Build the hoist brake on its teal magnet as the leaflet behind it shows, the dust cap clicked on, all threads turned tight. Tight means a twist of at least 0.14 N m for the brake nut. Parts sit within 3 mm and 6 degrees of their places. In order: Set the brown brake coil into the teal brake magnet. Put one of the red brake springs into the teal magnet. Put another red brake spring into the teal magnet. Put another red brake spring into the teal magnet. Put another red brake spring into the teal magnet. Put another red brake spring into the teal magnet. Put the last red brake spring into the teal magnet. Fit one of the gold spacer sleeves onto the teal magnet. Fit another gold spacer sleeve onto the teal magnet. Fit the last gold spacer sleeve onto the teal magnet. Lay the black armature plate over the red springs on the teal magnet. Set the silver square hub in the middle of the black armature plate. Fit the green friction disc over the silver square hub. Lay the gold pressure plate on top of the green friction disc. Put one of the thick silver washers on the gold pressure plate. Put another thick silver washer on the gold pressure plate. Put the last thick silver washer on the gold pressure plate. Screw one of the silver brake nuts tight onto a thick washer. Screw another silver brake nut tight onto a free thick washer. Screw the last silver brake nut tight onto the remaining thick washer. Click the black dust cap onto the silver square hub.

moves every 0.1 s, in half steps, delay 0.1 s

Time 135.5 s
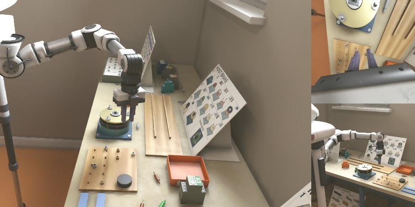C527 R486642476499600500584500555022e439584550

R532580444499472497500
R521588465499474497500
R511576483499480497500
R504554495500490500500
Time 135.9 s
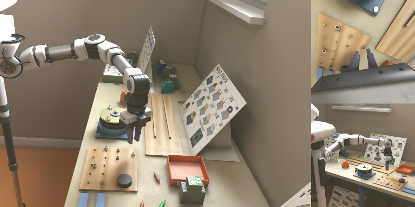C527 R492656466500600500573500569022e443591542

R500526500500496500500
hold
R502500501
hold
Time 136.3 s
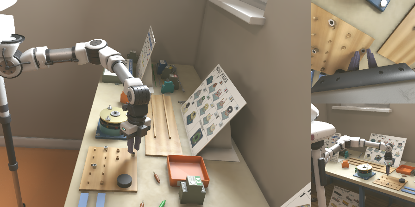C527 R492663466500600500569500572022e443594541

R500502500
R500512500
R500524500
R500526500
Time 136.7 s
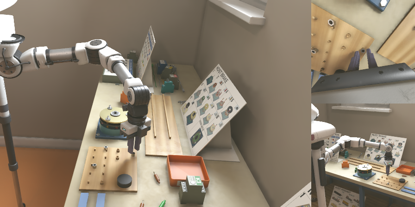C527 R492664466500600500569500572022e444595541

R500520500
hold
R500504500
hold
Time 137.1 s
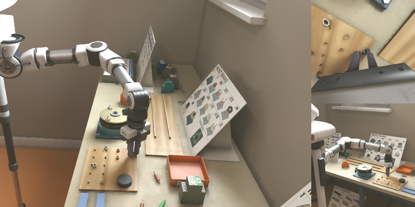C527 R492668466500600500569500572022e444597541

R500500500500500500487
hold
hold
hold
R500500500500500500495
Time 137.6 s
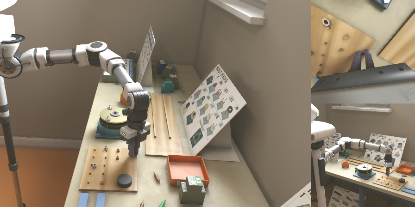C527 R492668466500600500569500572012e444597541

hold
R500492500
R499476502500496500504
R498450506498486499500
R493424512500474500500
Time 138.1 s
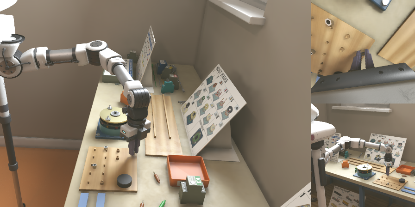C527 R492665466500600500568500574012e444596541

R485408524500468500500
R476410542500464500500
R465426561500462500500
R457444575502462501500e466470577
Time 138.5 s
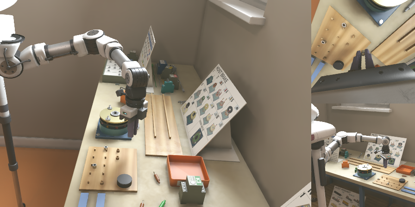C527 R489647472501600499549500587012e440585547

R452462584501462503500e463490588
R449478589499462502500e459498593
R449490591499460502500e456512594
R448496593502462501500e450514592
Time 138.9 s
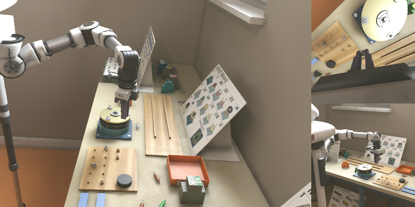C527 R478640492501600499520501598012e430582569

R448500593502462501500
R448500593500462500500
R448504593499462502500
R449508591499462502500
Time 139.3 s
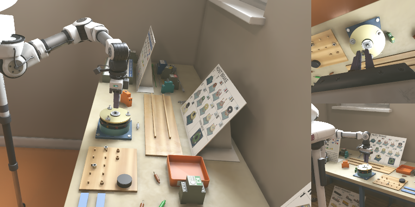C527 R467640511501600499493501600012e416581587

R459516572501468503500
R476526542502478501500
R490526518500490500500
R498514506500496500500
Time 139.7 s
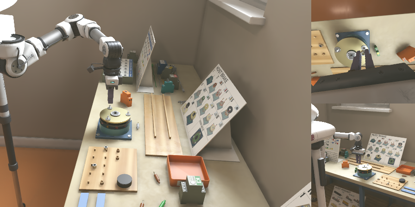C527 R461644521500600500476500597012e407581595

R499504502
hold
hold
R501504498
R501506498
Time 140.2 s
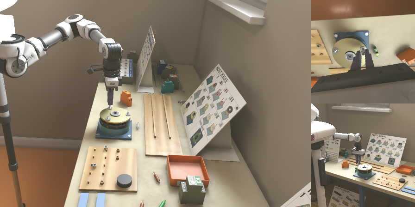C527 R461645522500600500475500597012e408582595

R500510500
R500512500
R500514500
R500512500500504500500
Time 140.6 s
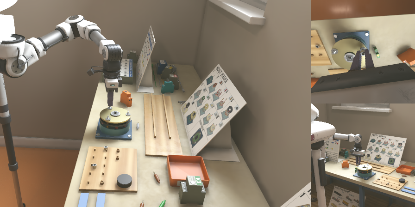C527 R461646522500600500475500597012e408582595

R502508501500528500500
R500502500500556500500
R500502500500586500500
R500502500500606500500
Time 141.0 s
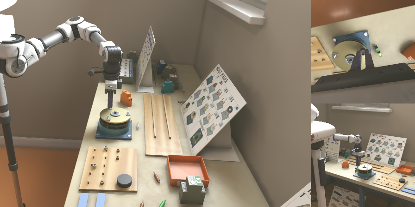C527 R461648522500600500494500600012e408584595

R500502500500616500500
R500502500500618500500
R500502500500618500500
R500502500500620500500
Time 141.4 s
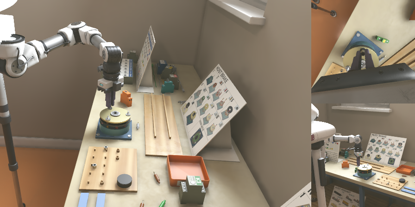C527 R461648522500600500573500568012e410592596

R502502501500620500500
R502502501500618500500e507538503
R502502501500618500500
R502502501500618500500
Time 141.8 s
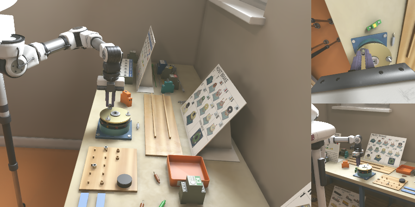C527 R461648522500600500600500492012e411598597

R502504501500618500500
R502504501500618500500
R502504501500618500500
R502504501500618500500
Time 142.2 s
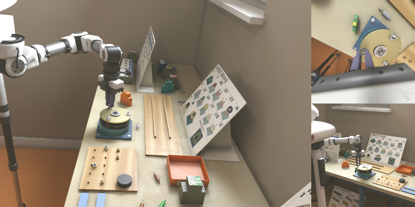C527 R461648522500600500561500421012e412603597

R502504501500620500500e500500500
R502504501500620500500e498486499
R502504501500618500500
R502504501500614500500
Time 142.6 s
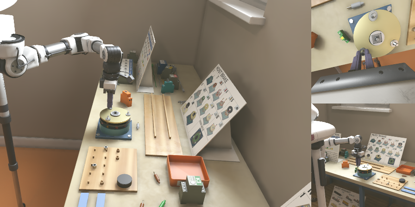C527 R461648522500600500493500400012e412602597

R503504499500600500500
R503502499500580500500
R503502499498546499500
R503502499498518499500
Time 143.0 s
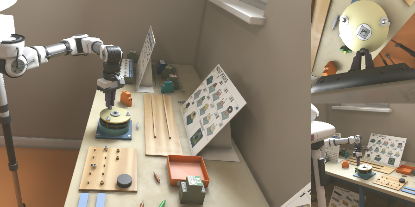C527 R461648522500600500427500431012e413605597

hold
hold
R503502499500500500510
R503502499500500500509
hold
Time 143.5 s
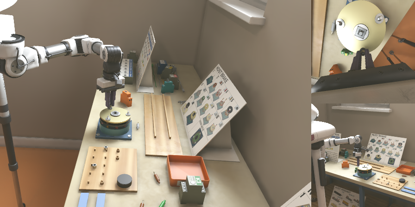C527 R461648522500600500425500434012e413605597

hold
R500502500500496500500
R499500502500472500500
R499500502500444500500
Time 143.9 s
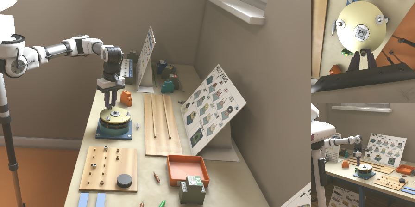C527 R461648521500600499427500432021e413605597

R500500500500416500500
R500500500500396500500
R500500500500386500500
R500500500500384500500
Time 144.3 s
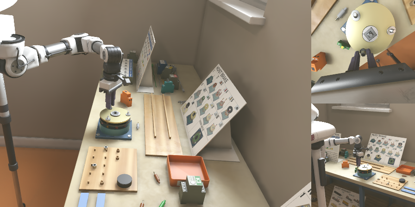C527 R461648522500600499471499404021e412602597

R500500500500384500500
R500500500500384500500
R500500500500384500500
R500500500500384500500
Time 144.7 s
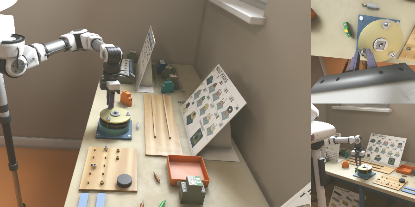C527 R461648522500600500559500419021e411596597

R500500500500384500500
R500498500500384500500
R500500500500382500500
R500500500500382500500
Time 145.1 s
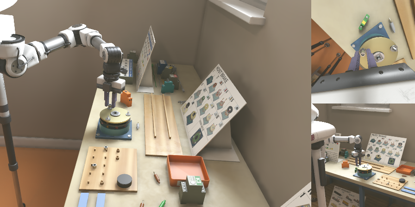C527 R461648522500600500599500488021e410590596

R500500500500384500500
R500500500500384500500
R500500500500384500500
R500500500501384498500e494474493
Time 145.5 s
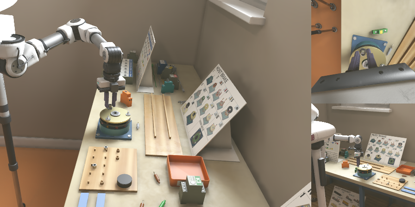C527 R461648522500600500582500557021e409585595

R500500500501384498500e499502502
R500500500500384500500
R500500500498384499500e497498501
R500500500500384500500e498504504
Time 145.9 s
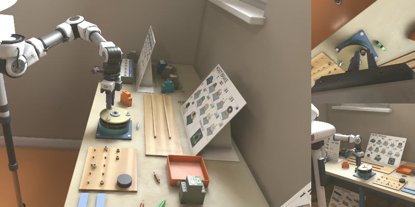C527 R461648522500600500514500599021e408583595

R500500500500384500500e500502500
R500500500500384500500e499502502
R500500500500384500500e499502502
R500500500500384500500e498494499
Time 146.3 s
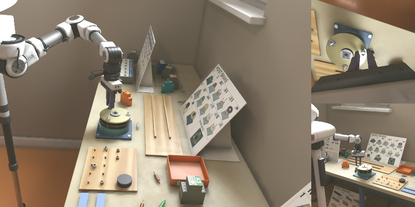C527 R461648522500600500429500571021e408583595

R500500500500384500500e502506501
R500500500500386500489e502504501
R500500500500402500500
R500500500500428500500
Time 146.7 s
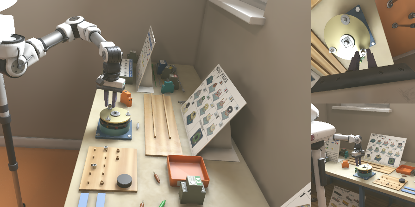C527 R461648522500600499400500498020e408582595

R501500498500484500500
R501500498500538500495
R501500498500584500495
R501500498500608500500e510540508
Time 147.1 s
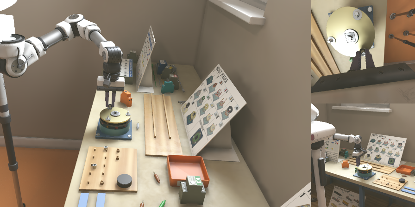C527 R461648522500600500400500496014e408583595

R500500500500616500500
R500500500500618500500
R500500500500618500500
R501500498500618500500
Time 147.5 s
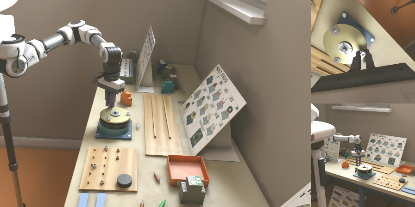C527 R461648522500600500429500571014e410590596

R500500500500618500500
R500500500500618500500
R500500500500618500500
R500500500500618500500e509534499
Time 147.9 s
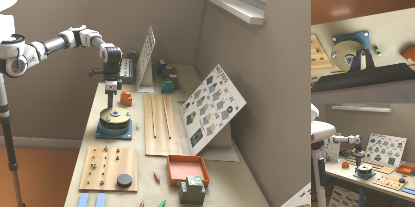C527 R461648522500600500505500600014e411595597

R500500500500618500500
R500500500500618500500
R500500500500616500500
R502500501500616500500
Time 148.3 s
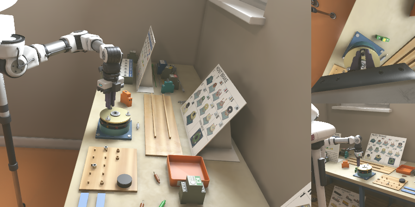C527 R461648522500600500570500571014e412600597

R502500501500618500500
R502500501500618500500
R502500501501618498500e497492501
R502500501501618498500
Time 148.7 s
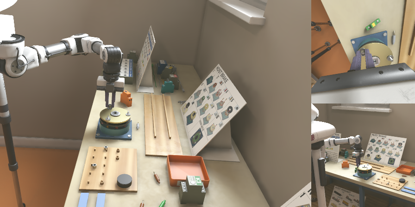C527 R461648522500600499600500496014e412604597

R502500501500618500500
R502500501500616500500
R502500501501616498500
R502500501501618498500e498484499
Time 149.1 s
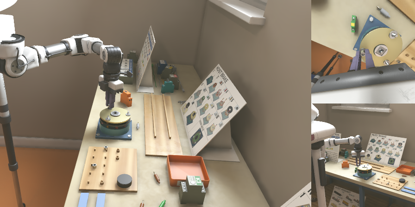C527 R461649522500600499556499417014e413605597

R502500501501618498500e496476500
R502500501501618498500
R502500501500618500500
R503500499500614500500
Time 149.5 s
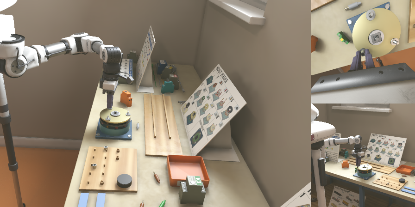C527 R461649522500600500486500401014e412603597

R503500499500598500500
R503500499498578499510
R503500499498544499507
R503500499501516498500
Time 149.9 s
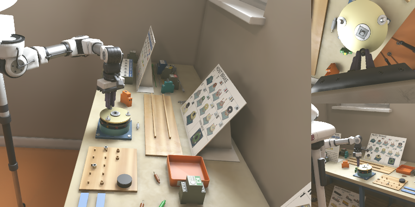C527 R461649522499600499426499433014e413606597

hold
R498500499500500500500
hold
hold
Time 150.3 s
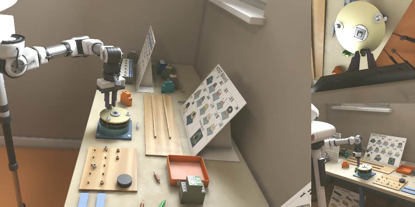C527 R461649521500600500421500439021e413606597

hold
hold
R500500500500472500500
R500500500500440500500
R500500500500412500500
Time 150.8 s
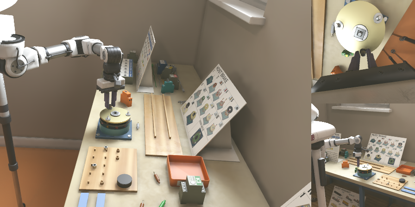C527 R461649521500600499425500434021e413606597

R500500500500394500500
R500500500500386500500
R500500500500384500500
R499500502500382500500
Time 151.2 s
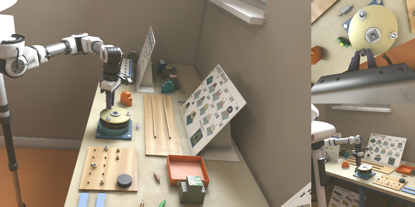C527 R461649521500600500496500400021e412601597

R500500500500382500500
R500500500500382500500
R500500500498382499500
R500500500498382499500
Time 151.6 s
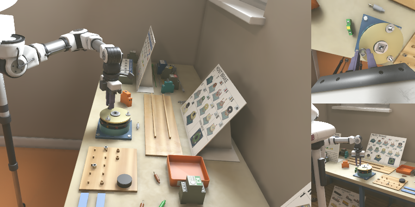C527 R461649521500600500571500430021e411596597

R500500500500382500500e496480498
R502500501500382500500
R502500501500382500500
R500500500500382500500
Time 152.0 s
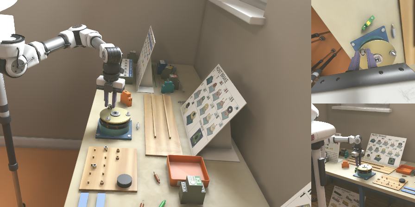C527 R462649522501600500600499506021e410591596

R498498499500384500500
R500498500500384500500
R499500502500382500500
R500500500498382499500
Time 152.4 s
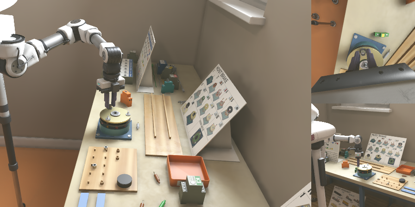C527 R461648522500600500563500578021e409584595

R500500500498382499500e496490498
R500500500500382500500e502504501
R500500500500382500500
R500500500500384500500e503506499
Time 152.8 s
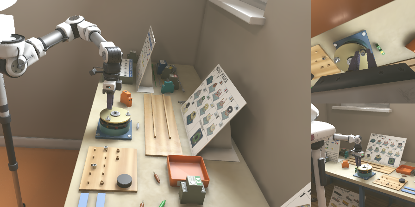C527 R461649522500600500485500599021e408582595

R500500500500384500500
R501500498500382500500e501498498
R500500500500382500500e502506501
R500500500500382500500
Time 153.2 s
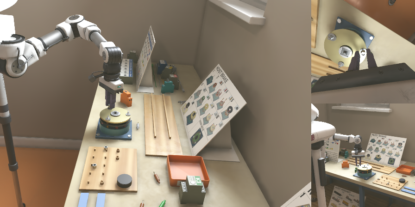C527 R461649522500600500423500564021e408582595

R500500500500386500489
R500500500500400500500e494474493
R498500499500428500500
R502500501500484500500
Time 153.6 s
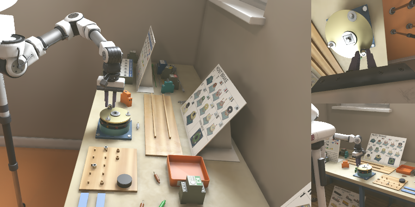C527 R461648522500600500400500490014e407579594

R502500501500540500500
R502500501500582500500
R502500501500606500497
R502500501500616500497
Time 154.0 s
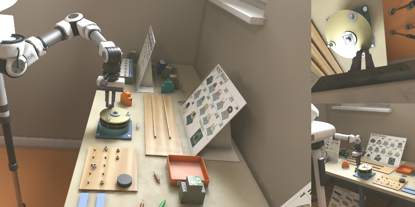C527 R461648522500600500400500506012e408581594

R502500501500618500497
R502500501500620500497e507538509
R502500501500620500497
R502500501500618500497
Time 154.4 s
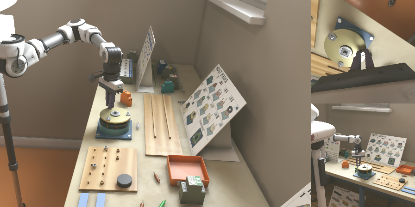C527 R461649522500600500445500584012e410589596

R502502501498618499497
R502502501498618499497
R502502501500618500497
R502500501500618500497
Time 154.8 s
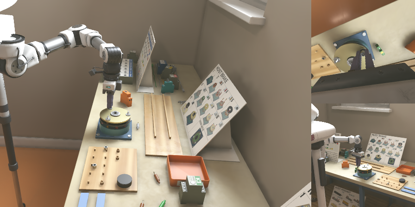C527 R461649522500600500525500597012e411595597

R502500501500618500497e506530502
R503502499498618499497
R503502499498618499497
R503502499501618498500
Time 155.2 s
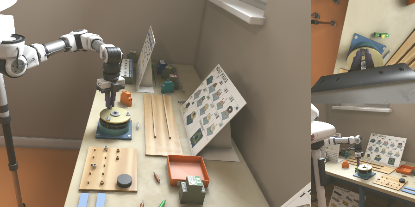C527 R461649522500600500588500547012e412600597

R503502499501618498500
R503502499500618500500
R503502499500618500497
R501502498498618499497e498492499
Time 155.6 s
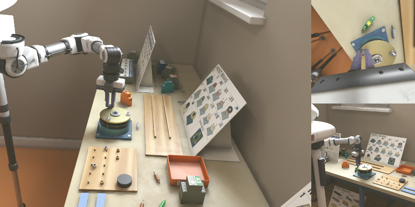C527 R461649522500600500594500466012e413604597

R501502498498618499500
R500502500500618500500
R500502500500618500500
R500502500500616500500
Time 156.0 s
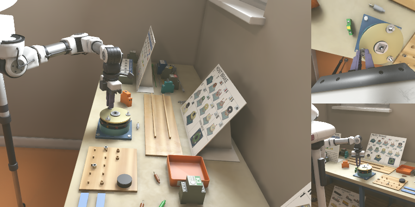C527 R461649522500600500547500412012e412603597

R501502498500616500500e497486501
R500502500500618500500
R500502500500616500500
R500502500500600500500
